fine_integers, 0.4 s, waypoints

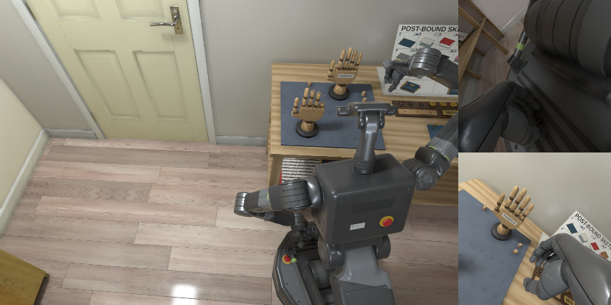R 442 -220 1036, 0 0 -100, 97 -23 0, 28, tips 15 25 125, 21 68 125, 4 68 126, -13 69 122, -28 72 109. L 146 35 265, 0 0 -100, 26 97 0, 27, tips 15 -27 125, 21 -69 126, 4 -67 126, -13 -73 122, -28 -75 109. Base. Camera -347 490 1917, 56 -6 -83, -16 -99 -4
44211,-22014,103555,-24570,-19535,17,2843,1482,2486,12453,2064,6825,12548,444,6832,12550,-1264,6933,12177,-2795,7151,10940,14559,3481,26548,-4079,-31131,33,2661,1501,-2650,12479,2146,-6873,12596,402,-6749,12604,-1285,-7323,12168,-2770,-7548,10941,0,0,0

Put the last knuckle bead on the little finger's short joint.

44202,-22015,103556,-24577,-19542,26,2885,1495,2439,12451,2062,6832,12546,447,6839,12547,-1262,6898,12180,-2789,7169,10941,14556,3484,26542,-4082,-31131,32,960,1549,-3689,12383,2145,-6269,12596,326,-5944,12680,-1287,-7303,12164,-2763,-7531,10941,6,18,1
